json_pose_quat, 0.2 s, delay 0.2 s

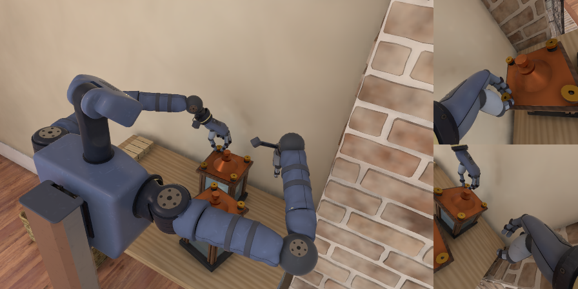R 476 -366 1203, 5 2 -100, 94 34 6, 37, tips 15 21 125, 23 72 125, 6 73 125, -10 40 66, -21 39 59. L 611 -71 1072, 2 -5 -100, -47 88 -6, 14, tips 19 -32 123, 23 -59 125, 5 -63 126, -10 -43 56, -22 -42 51. Base. Camera -450 -606 1994, 71 36 -61, 51 -86 7
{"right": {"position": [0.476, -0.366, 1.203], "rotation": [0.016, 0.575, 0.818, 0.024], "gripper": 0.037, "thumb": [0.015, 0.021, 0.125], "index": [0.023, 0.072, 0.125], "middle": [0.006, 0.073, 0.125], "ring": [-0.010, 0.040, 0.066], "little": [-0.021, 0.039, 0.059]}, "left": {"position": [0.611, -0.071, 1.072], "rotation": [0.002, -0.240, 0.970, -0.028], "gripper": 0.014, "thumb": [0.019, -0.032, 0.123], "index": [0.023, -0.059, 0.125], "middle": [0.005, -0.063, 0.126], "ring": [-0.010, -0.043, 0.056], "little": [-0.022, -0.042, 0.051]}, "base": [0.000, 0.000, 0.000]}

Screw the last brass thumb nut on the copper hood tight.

{"right": {"rotation": [0.016, 0.575, 0.818, 0.023], "thumb": [0.015, 0.020, 0.125], "index": [0.023, 0.073, 0.125]}, "left": {"position": [0.613, -0.070, 1.072], "rotation": [0.003, -0.237, 0.971, -0.028], "gripper": 0.022, "thumb": [0.019, -0.029, 0.123], "index": [0.022, -0.064, 0.125], "middle": [0.005, -0.068, 0.126], "ring": [-0.011, -0.044, 0.055], "little": [-0.021, -0.041, 0.051]}}
